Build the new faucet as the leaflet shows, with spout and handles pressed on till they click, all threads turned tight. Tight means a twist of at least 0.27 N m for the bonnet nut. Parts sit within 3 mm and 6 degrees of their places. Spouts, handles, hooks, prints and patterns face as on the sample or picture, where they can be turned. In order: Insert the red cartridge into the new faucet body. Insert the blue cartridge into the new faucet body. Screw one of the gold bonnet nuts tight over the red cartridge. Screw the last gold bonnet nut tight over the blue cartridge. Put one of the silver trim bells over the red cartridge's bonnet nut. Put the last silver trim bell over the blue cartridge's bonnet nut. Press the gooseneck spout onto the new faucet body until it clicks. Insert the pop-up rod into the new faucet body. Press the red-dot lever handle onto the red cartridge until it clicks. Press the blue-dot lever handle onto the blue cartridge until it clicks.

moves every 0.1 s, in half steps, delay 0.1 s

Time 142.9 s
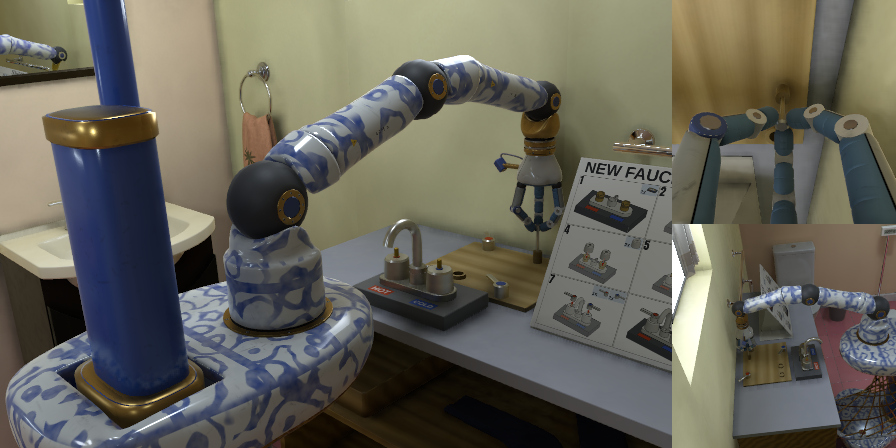C517 R597611581501600500597499524011t500485645i511506645m489507645e533532532

Rt500510495i487492492m513493492
Rt500515493i482489489m518490489
Rt500499501i500501501m500500501
Rt500504498i494497497m506496497
Rt500509495i487493492m513492492
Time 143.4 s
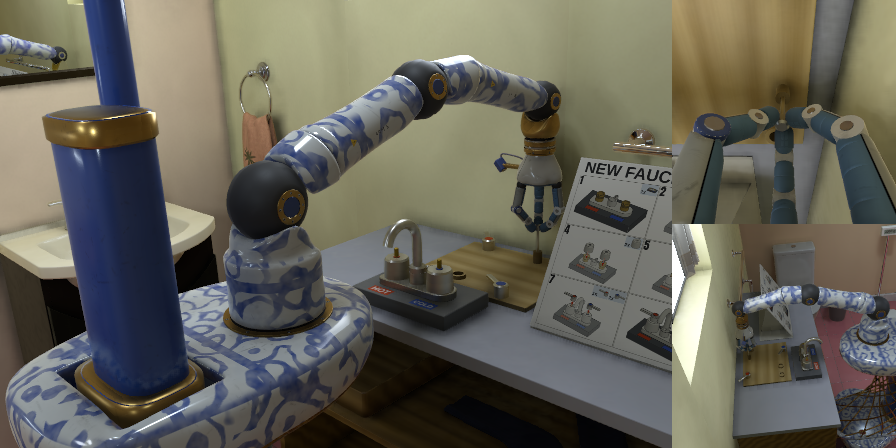C517 R597611581501600500597499524009t500486645i510506645m489506645e533532532

R500498500t500512494i485491490m515491490
R500484500i486492491
R498468499
R495460496
R488462492500502500500
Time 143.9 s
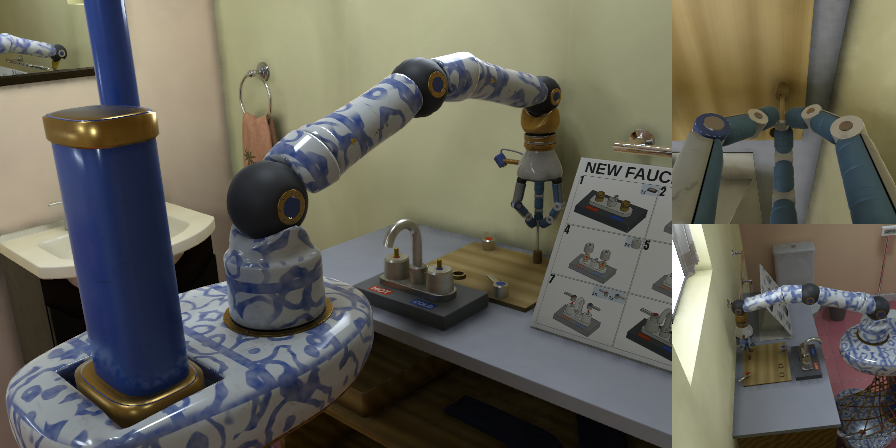C517 R597606581501600500597499524007t500486645i509505644m490505644e532530532

R463468480500508500500
R434474466500514500500
R411476454500520500500
R398476445499526502500
R391478441497530501500
